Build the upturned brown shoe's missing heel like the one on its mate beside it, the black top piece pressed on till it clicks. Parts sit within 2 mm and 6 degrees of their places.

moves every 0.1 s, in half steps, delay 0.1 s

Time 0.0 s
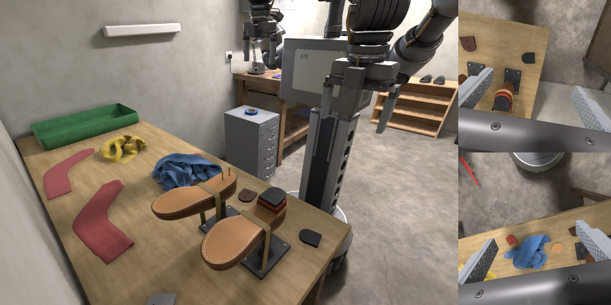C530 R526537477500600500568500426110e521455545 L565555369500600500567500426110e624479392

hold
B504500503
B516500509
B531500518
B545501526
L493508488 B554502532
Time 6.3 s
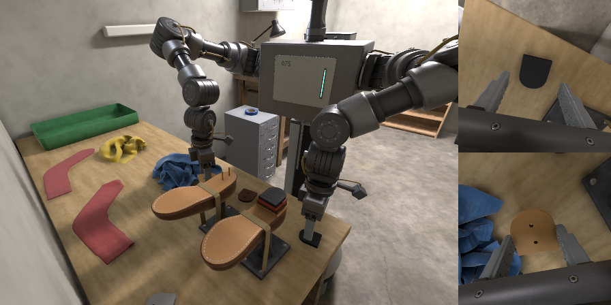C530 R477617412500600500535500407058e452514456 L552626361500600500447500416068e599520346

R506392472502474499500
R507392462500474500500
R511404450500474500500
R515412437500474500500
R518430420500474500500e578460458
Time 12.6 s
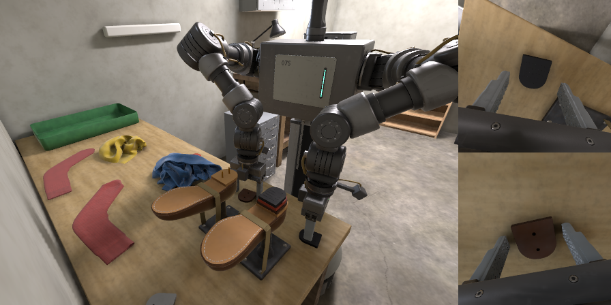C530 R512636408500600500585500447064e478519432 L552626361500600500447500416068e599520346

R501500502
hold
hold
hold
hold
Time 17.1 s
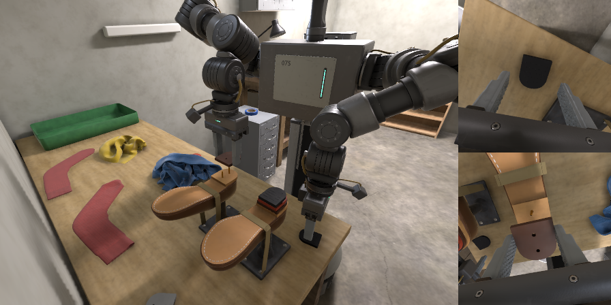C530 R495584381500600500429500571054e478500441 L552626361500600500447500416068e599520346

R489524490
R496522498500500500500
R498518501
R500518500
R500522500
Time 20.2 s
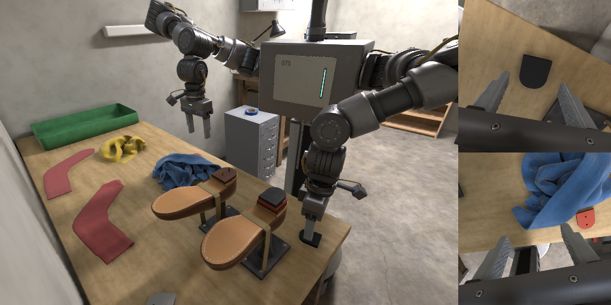C530 R469592443500600500423500564071e437502495 L552626361500600500447500416068e599520346

R461534607500496500500e469536609
R462542602500496500500e476542605
R466560592502494499500
R470576576
R480594550501496502500
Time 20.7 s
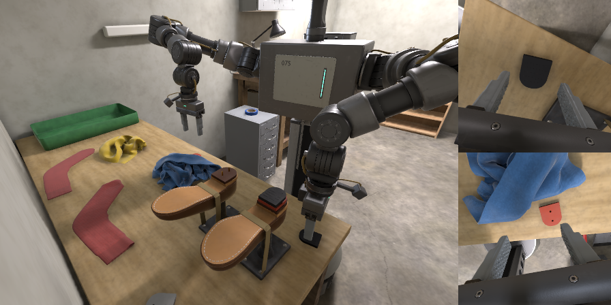C530 R459604469501600499420501561071e430515520 L552626361500600500447500416068e599520346

R489604528501496502500
R496592512
R499568503500498500500
R500534500498498501500
R500512500
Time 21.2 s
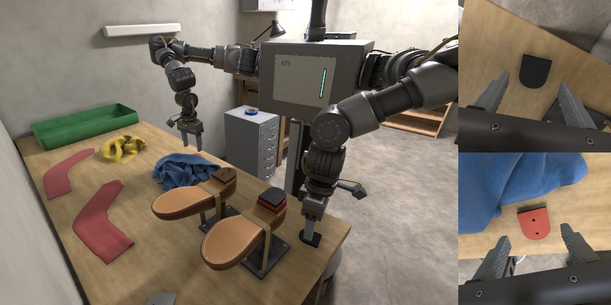C530 R457626474501600500419500558071e427529520 L552626361500600500447500415068e599520346

hold
hold
hold
hold
R502520499
R503538501e496534493
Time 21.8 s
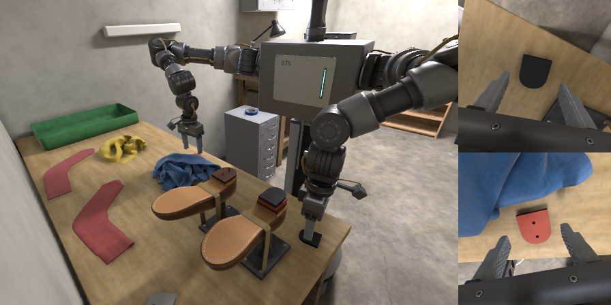C530 R457626474500600500419500558071e427529520 L552626361500600500447500416068e599520346

R501546502e495544496
R498538501500500500468e497538499
R500524500
R503510501
hold
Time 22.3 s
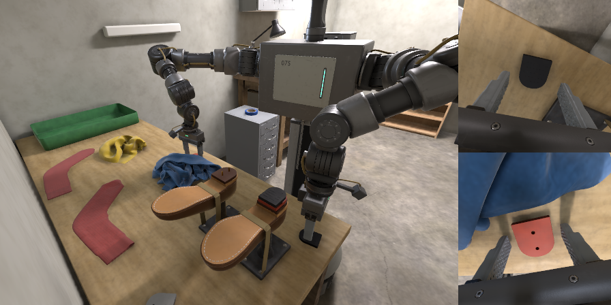C530 R457636474500600500419500558057e426538518 L552626361500600500446500416068e599520346

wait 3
R500500500
hold
hold
R500472500
R500440500
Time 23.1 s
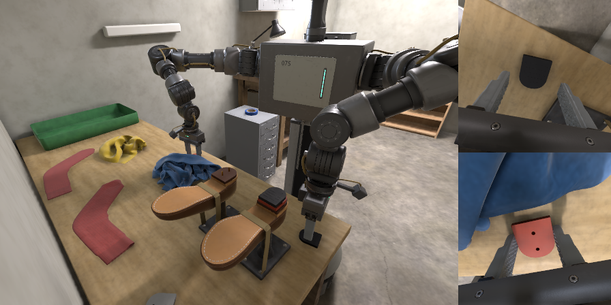C530 R457635474500600500419500558050e426538518 L552626361500600500447500416068e599520346

R502408496500502500500
R508392490500504500500e510432508
R515390472502504499500e512422481
R524400452502504499500e519412451
R534416427502506499500e524406419
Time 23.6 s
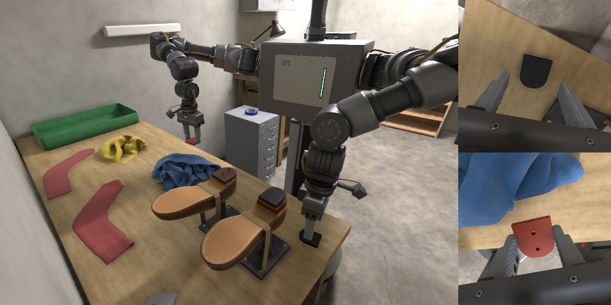C530 R459611471500600499420501560050e428524520 L552626361500600500447500416068e599520346

R544432411e528420402
R548448404500504500500e532440393
R549456401500504500500e534452396
R549458398500506500500e539456397
R549458398e545462403
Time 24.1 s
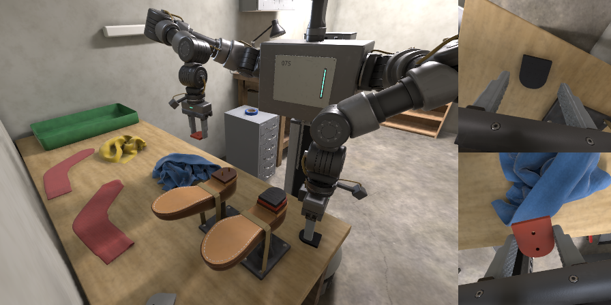C530 R471595445500600500423500564050e438503491 L552626361500600500447500416068e599520346

R549458398498504501500e550466410
R550458400498504501500e553470415
R550460400499506498500e557474417
R549462398499506498500
R550470395
